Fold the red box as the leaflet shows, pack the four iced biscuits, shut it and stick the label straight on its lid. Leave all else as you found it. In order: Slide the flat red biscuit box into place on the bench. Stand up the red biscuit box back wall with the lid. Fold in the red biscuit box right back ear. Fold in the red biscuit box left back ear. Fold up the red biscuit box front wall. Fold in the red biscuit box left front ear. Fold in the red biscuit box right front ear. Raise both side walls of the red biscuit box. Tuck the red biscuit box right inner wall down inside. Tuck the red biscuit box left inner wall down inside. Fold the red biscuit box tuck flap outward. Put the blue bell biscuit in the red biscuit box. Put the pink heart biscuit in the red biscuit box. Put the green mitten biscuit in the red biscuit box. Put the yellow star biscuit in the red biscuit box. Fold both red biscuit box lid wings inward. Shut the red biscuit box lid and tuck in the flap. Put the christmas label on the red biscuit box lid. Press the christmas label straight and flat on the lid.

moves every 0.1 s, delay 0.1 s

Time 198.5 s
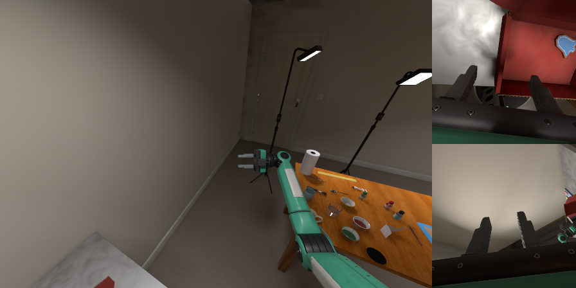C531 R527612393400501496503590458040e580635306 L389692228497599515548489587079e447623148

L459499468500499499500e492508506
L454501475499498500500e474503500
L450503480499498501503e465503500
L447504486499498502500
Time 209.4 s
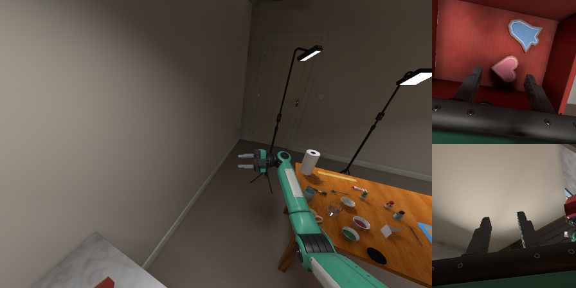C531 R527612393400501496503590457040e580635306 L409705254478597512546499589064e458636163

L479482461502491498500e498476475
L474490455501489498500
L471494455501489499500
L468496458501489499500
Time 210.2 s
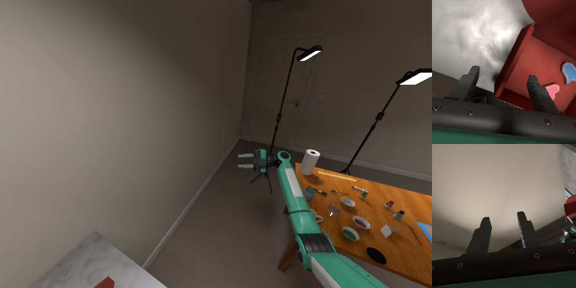C531 R527612393400501496503590458040e580635306 L388693224479597509520495598072e454619146

L455505472500485500500e494519513
L454506475500484500500e489524517
L453506478499484500505e479520514
L451507480499484500500
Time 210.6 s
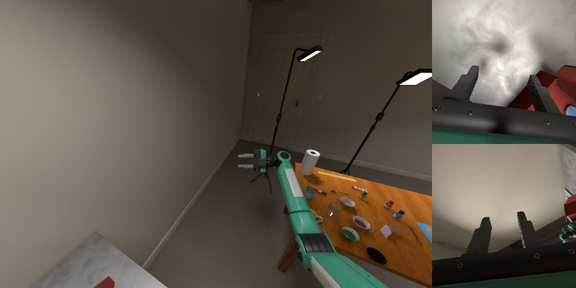C531 R527612393400501496503590458040e580635306 L367695210478598505493493600075e450625150

L450508482499484500500
L450509485499483500500
L450508487499483500504
L451507489498484500500
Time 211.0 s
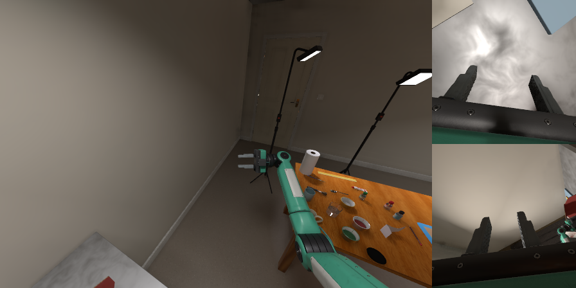C531 R527612393400501496503590458040e580635306 L345699202479598499469495595080e435633156

L450507490498484501500
L449507491498483501500
L449507492498483501504
L450506494498484501500
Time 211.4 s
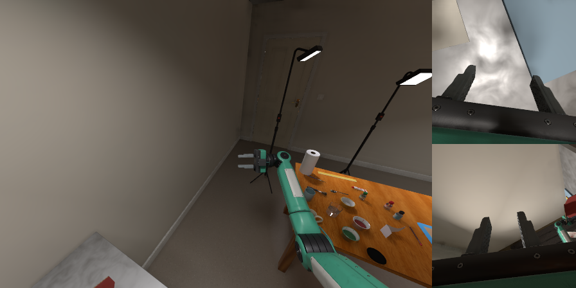C531 R527612393400501496503590457040e580635306 L322703197480598491446497584084e417639166

L450506494498483501500e453501526
L450505495498483501500
L450504495498484501504
L449504496497484501500
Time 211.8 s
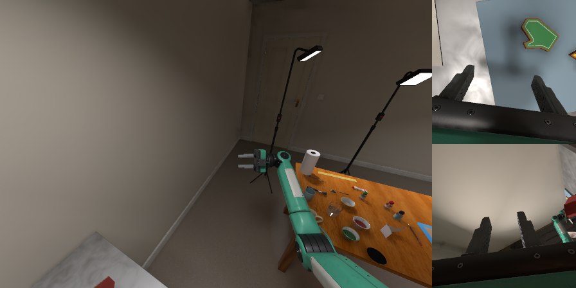C531 R527612393400501496503590457040e580635306 L300706195483597484426498567088e397640177

L451503496497484501500
L469500497498490501500
L490498498
hold
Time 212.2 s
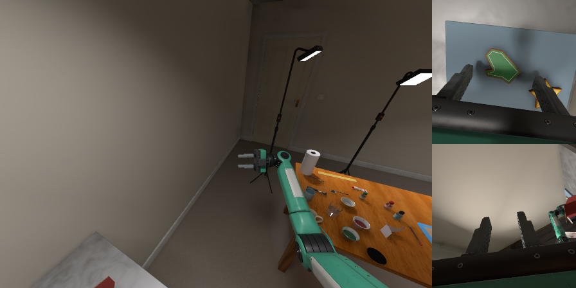C531 R527612393400501496503590457040e581635306 L281708193488597478413500550092e378634191

hold
hold
hold
L500500500
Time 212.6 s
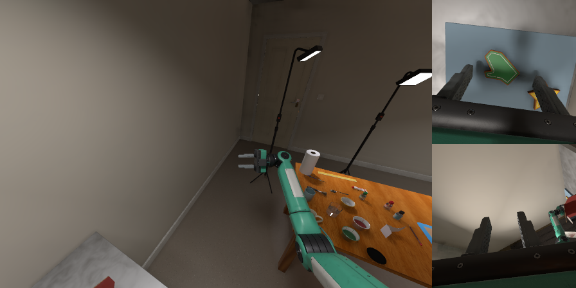C531 R527612393400501496503590458040e580635306 L281708193487597478413500550092e377634192

L501500500
hold
hold
hold
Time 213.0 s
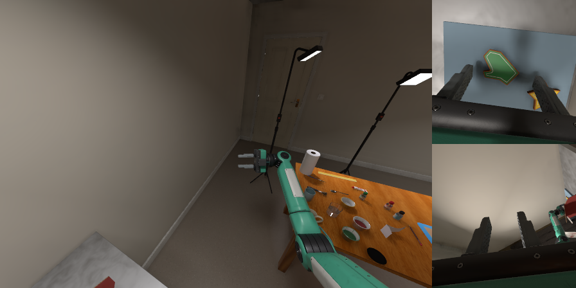C531 R527612393400501496503590458040e581635306 L281709194487597478413500550092e377634191

hold
L501509498500500500495
L501519498
L501518498500500500495
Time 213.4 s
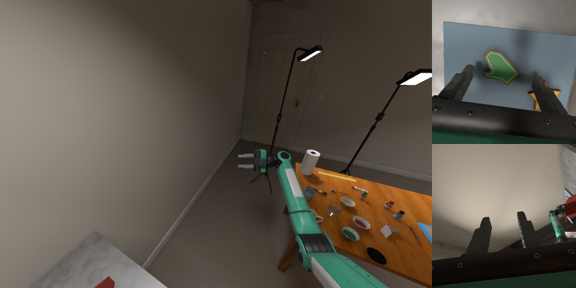C531 R527612393400501496503590458040e580635306 L281710193487597478413500550087e377634192

L501512499
L501505499500500501496
hold
L502499499
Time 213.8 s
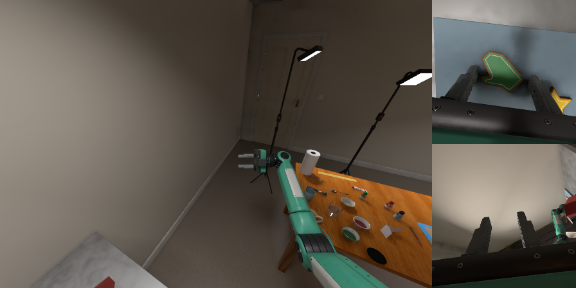C531 R527612393400501496503590457040e581635306 L281717193487597477413500550078e376635195

L502499499500500500495
L501499499
L500499499501500500495
hold
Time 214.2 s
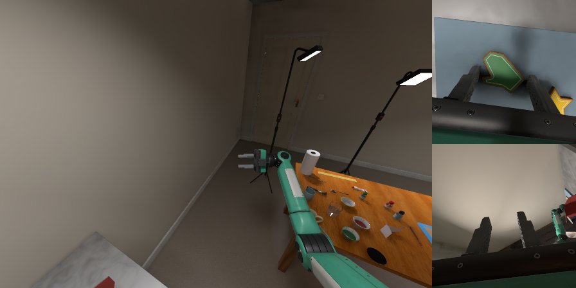C531 R527612393400501496503590458040e580635306 L281717193487596477413500550073e376635195

L501498499500500500495
hold
L501499499500500500495
hold
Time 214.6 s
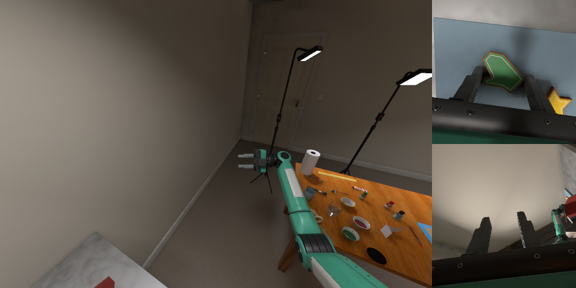C531 R527612393400501496503590458040e581635306 L281717193487597478413499550064e376635195

L501499500500500500495
hold
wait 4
L502498499
hold
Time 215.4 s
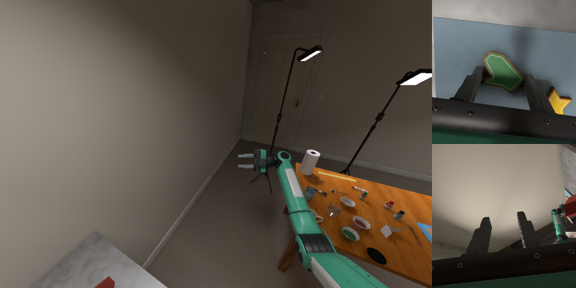C531 R527612393400501496503590458040e581635306 L281717193487597478413500550063e376635195

hold
hold
L507488500501502501500
L516479503501505501500
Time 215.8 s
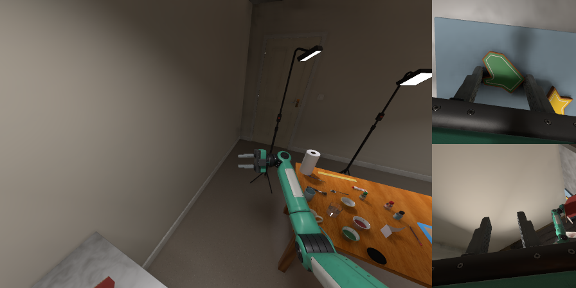C531 R527612393400501496503590458040e581635306 L281717193487597478413500550063e376635195

L531477505502511501500
L545478509503516500500
L552479509504519500500e550507462
L553480509504519501500e549501463
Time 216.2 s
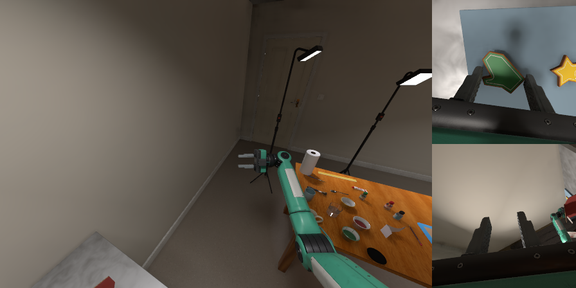C531 R527612393400501496503590458040e581635306 L293707196482597483422497563063e392639182

L553482508503519501500
L553484507503519500500
L554486507503519500500
L555487507502519500500
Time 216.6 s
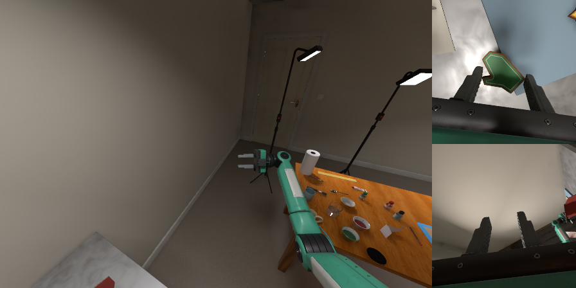C531 R527612393400501496503590458040e580635306 L319698200477597494446492584063e413639167

L556488507502519500500
L556489507502519500500
L555492509501519500500
L555493510501519501500
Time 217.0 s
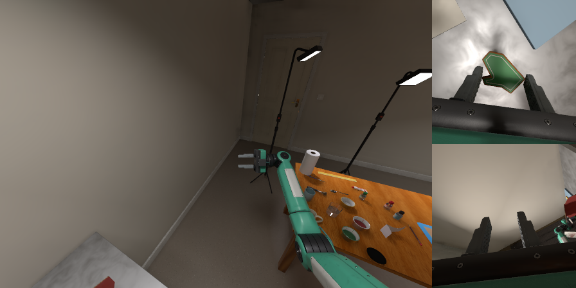C531 R527612393400501496503590458040e580635306 L339694203475597502469490594063e433634157

L555495513500519501500
L554497516500519500500e533480487
L552499521499519500500
L549501527499519501500
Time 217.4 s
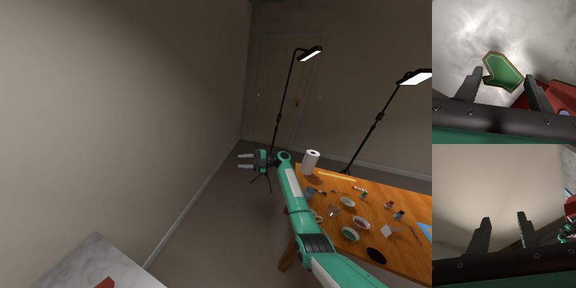C531 R527612393400501496503590458040e580635306 L365691211476596510501490599063e450626151

L544504533498518501500
L539506537497517501500
L533507542497516501500
L528508545497515501500
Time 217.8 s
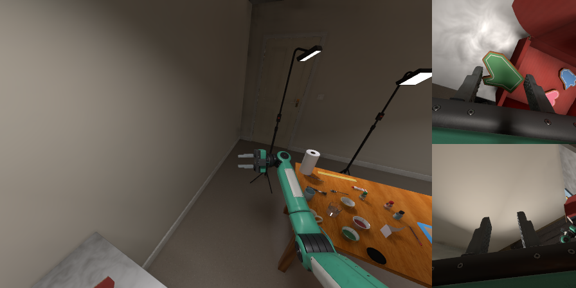C531 R527612393400501496503590457040e580635306 L384693226477596512528494596063e459624152

L521511546497513501500
L514515545497511501500
L503525532498507500500
L495536519500503500500
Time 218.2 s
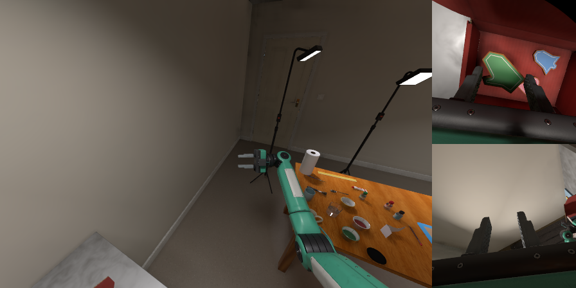C531 R527612393400501496503590457040e580635306 L392699246477597512545499589063e456635161

L490539510
L490537505
L493528501500500500500
L498518500500500500514
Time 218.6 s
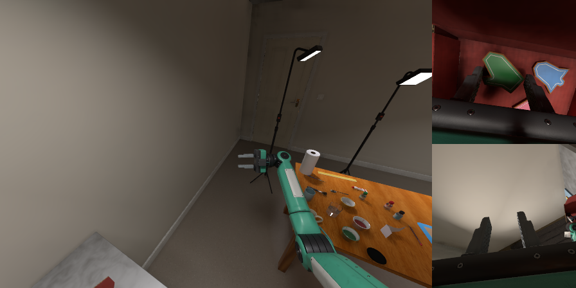C531 R527612393400501496503590458040e580635306 L389716251477597513546499589063e452642168

L500509499500500500510
hold
hold
hold
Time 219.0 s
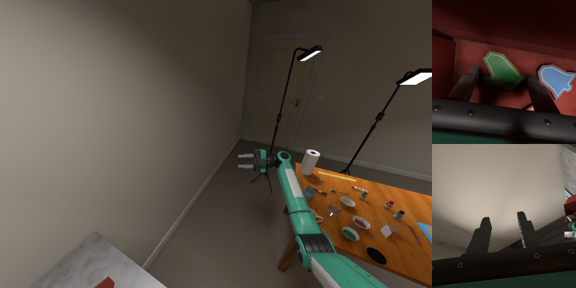C531 R527612393400501496503590457040e580635306 L388719251477597512546500589073e451643170

hold
hold
hold
L499500499
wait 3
L506477496
L511456492
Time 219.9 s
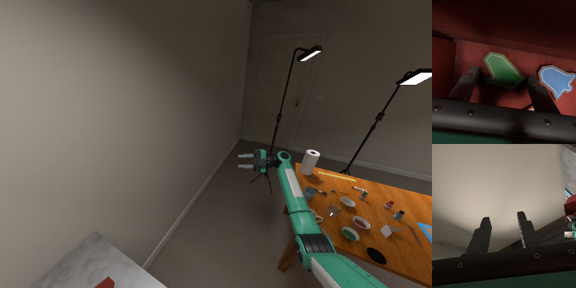C531 R527612393400501496503590457040e580635306 L389718250478597512546500589073e451643170

L511450486501499500500
L506455480502498500505
L492472468503497499500
L478490458504495498500
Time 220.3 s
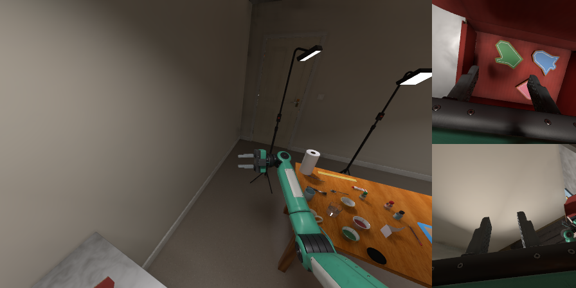C531 R527612393400501496503590458040e580635306 L392700245477596514545498589074e456635162

L471498454505494498500
L469500454505494499500
L467500457505493499500
L464501460505492499500e494490491
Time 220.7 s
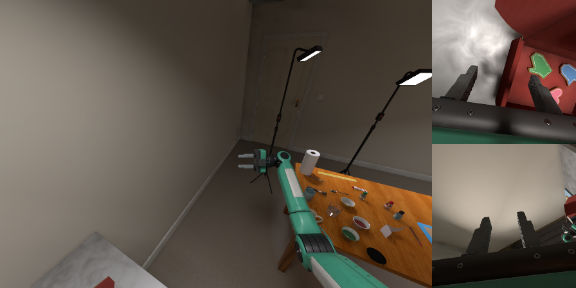C531 R527612393400501496503590458040e580635306 L379697224478596519536490593078e454624150

L459501465505492499504e498506503
L456502471505492499503e492513508
L452503476504491499500e478512506
L448503482503490499500
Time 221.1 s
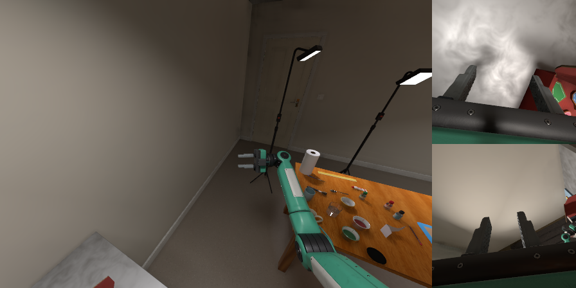C531 R527612393400501496503590457040e580635306 L361698210477594524524482595081e450623149

L446504489502490499500
L446504495501491500503
L446504501500491500500
L447504505500490500500
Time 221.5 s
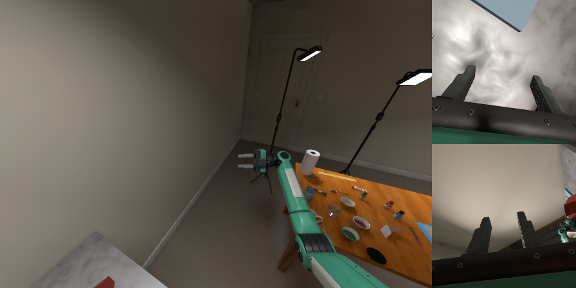C531 R527612393400501496503590458040e580635306 L340700206476594523511479597084e434628152

L447505507499490500500
L447505508497491500503
L448505509496492499500
L448505509496492499500
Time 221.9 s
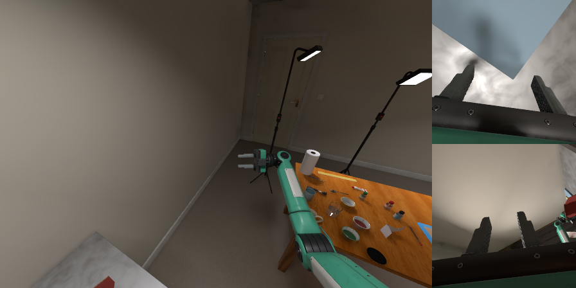C531 R527612393400501496503590458040e580635306 L314703210474595517496481598087e414634161

L448505507495492500500
L448505505494492500503
L449505503494492500500
L448506501493492500500
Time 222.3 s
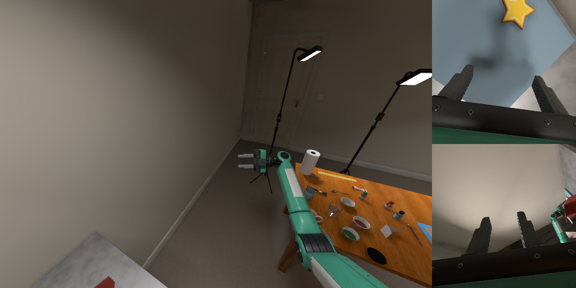C531 R527612393400501496503590458040e580635306 L290706213474596507483488598090e392635174

L447506496492492499500
L452504493492493499500
L472501494495495500500
L491499497498498501505
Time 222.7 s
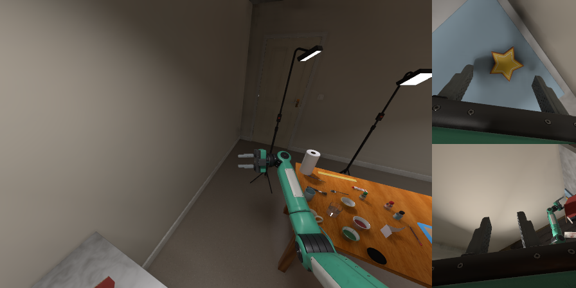C531 R527612393400501496503590457040e581635306 L269709212476597495472499596090e371628193

hold
hold
L502499499500500500497
hold
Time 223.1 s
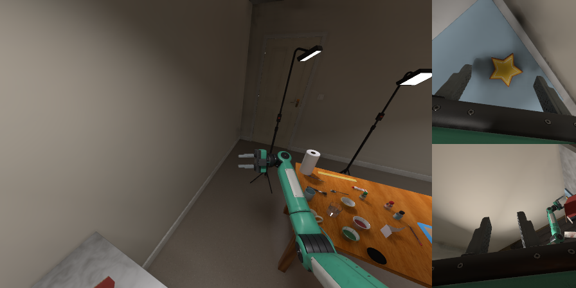C531 R527611393400501496503591458040e580635306 L268709211475597493472499596094e368627195

hold
hold
hold
hold
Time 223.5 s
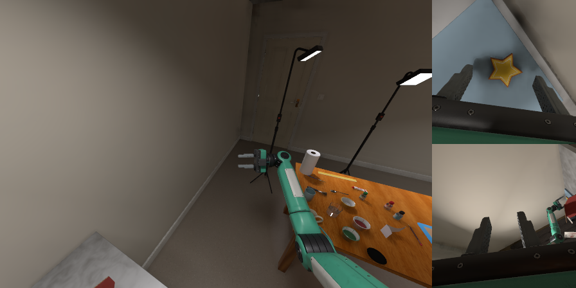C531 R527612393400501496503590457040e581635306 L268709211476597493472499596092e368627195

hold
L502498499
hold
L502498499
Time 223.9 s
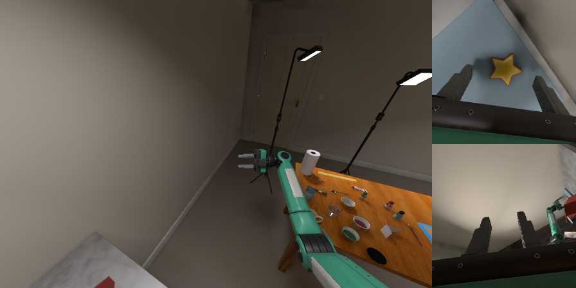C531 R527612393400501496503590457040e581635306 L268709211475597493472499596092e368627195

hold
hold
hold
L500508502500500501495
L500517505
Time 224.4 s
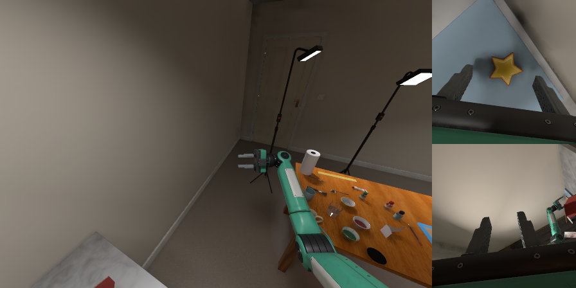C531 R527612393400501496503590458040e581635306 L269709211476597493472499596092e368627195

L500517504500500500495
L500512501
L501505499500500500495
L501500498
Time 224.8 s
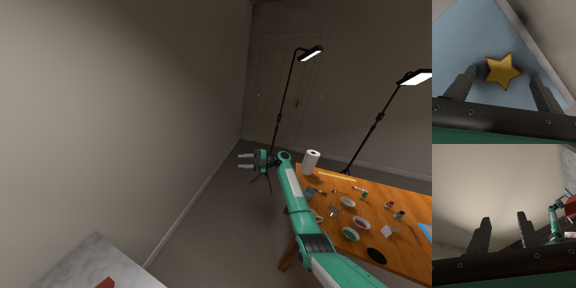C531 R527612393400501496503590457040e581635306 L268716213475597493472499596082e367628200

hold
L501498499500500500495
hold
L501499500500500500495
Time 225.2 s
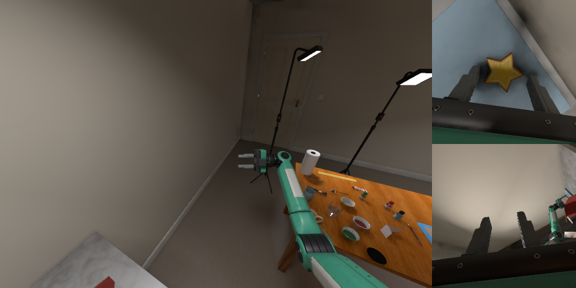C531 R527612393400501496503590458040e581635306 L268716213475597493472500596072e366628201

hold
L501499499500500501495
hold
L501498499500500500495
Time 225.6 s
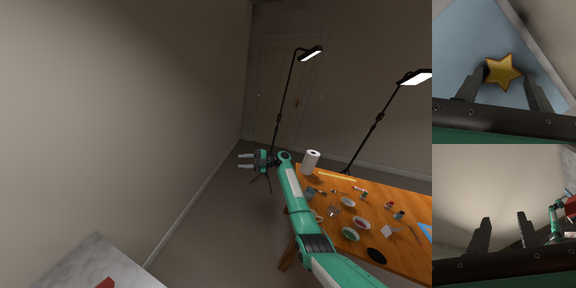C531 R527612393400501496503590458040e581635306 L268716213475597493472500596062e367628201

hold
L501499499500500500495
hold
L501499499500500500495
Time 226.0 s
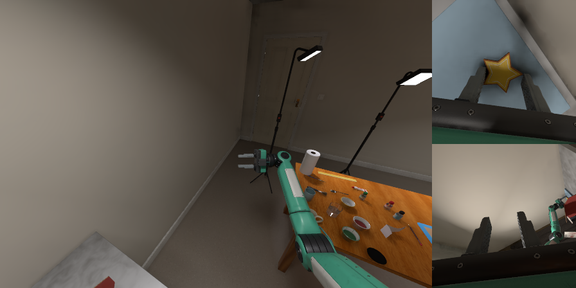C531 R527612393400501496503590458040e581635306 L268716213475597493472500596055e366628201

hold
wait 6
L505491500501501500500
L513484500502502500500
L531484499505504500500
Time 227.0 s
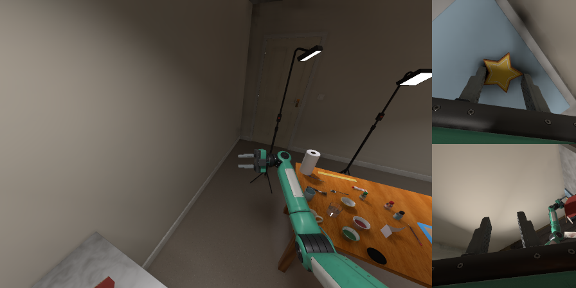C531 R527612393400501496503590457040e581635306 L269715213475597493472499596054e368628199

L547489499507506499500
L554491498508507499500
L554491499509507499500
L555492499508508499500
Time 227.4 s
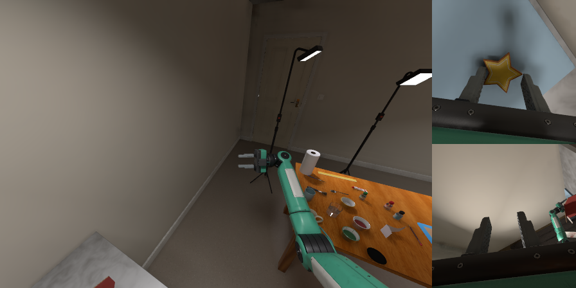C531 R527611393400501496503591458040e581635306 L286709213475597504480491598054e384634182

L553491498508508499500
L553491497507508499500
L554490496507509499500
L555489496506509499500
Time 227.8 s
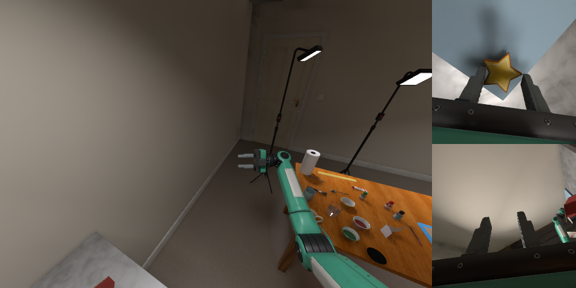C531 R527612393400501496503590457040e580635306 L306706212477596516489482598054e405636168

L554489496505509499500
L554489496505510499500
L553489497504510500500
L553490500502510501500
